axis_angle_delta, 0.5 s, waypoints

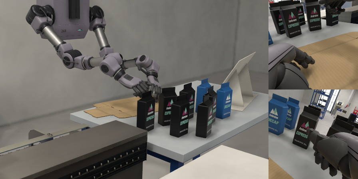R 751 -104 887, 20 34 -92, 96 9 25, 0, tips 64 96 80, 23 62 93, 5 63 97, -12 59 92, -30 54 79. L 623 94 820, -6 -50 -86, -94 32 -12, 96, tips 15 16 121, 26 -104 125, 5 -107 125, -16 -108 121, -40 -102 103. Base. Camera 1880 -1417 1354, -65 72 -24, 74 67 3

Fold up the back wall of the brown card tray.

right position: -0.1 0.0 -0.1; thumb: 0.0 0.0 0.0; index: 0.0 0.0 0.0; middle: 0.0 0.0 -0.1; ring: 0.0 0.0 0.0; little: 0.0 0.0 0.0
left position: 1.9 -0.3 1.5; rotation: -0.03 0.15 -0.99 3.7; gripper: 9.6; thumb: -0.1 -0.5 0.1; index: 0.0 -0.2 0.0; middle: 0.0 0.0 0.1; ring: 0.0 0.2 0.1; little: 0.0 0.0 0.0
base: 0.0 0.0 0.0
